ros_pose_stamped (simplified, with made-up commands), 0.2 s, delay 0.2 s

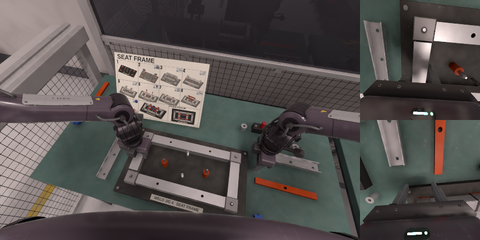R 399 -290 42, 0 0 -100, -97 22 0, 60. L 405 179 42, 0 0 -100, -21 -98 0, 35. Base. Head 3 56. Camera 128 2 712, 56 3 -83, 4 -100 0
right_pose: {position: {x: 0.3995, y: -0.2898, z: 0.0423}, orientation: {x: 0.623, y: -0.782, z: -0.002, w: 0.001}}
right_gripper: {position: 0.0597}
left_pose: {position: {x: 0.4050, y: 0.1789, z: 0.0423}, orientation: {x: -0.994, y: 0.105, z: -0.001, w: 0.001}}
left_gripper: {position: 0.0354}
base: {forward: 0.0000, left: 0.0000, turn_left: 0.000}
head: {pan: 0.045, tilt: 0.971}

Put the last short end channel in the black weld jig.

right_pose: {position: {x: 0.3994, y: -0.2897, z: 0.0423}, orientation: {x: 0.623, y: -0.782, z: -0.002, w: 0.001}}
left_pose: {position: {x: 0.4042, y: 0.1782, z: 0.0331}, orientation: {x: -0.994, y: 0.106, z: -0.001, w: 0.001}}
left_gripper: {position: 0.0000}
base: {forward: 0.0001, left: -0.0001, turn_left: 0.000}
